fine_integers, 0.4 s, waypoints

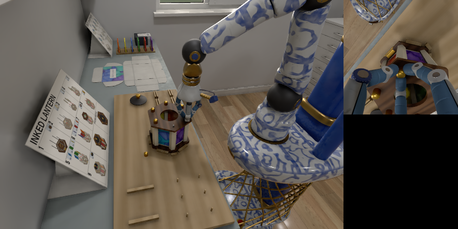R 402 -53 166, 0 -1 -100, 97 26 0, 10, tips 0 -12 145, 11 6 146, -12 7 146. Base. Camera 584 487 639, -17 -75 -64, -98 19 3
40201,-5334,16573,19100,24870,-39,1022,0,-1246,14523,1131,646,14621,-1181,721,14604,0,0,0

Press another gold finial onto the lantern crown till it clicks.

40158,-5332,16671,18989,24975,69,1748,0,-1649,14462,1375,831,14543,-1462,903,14547,-34,9,0
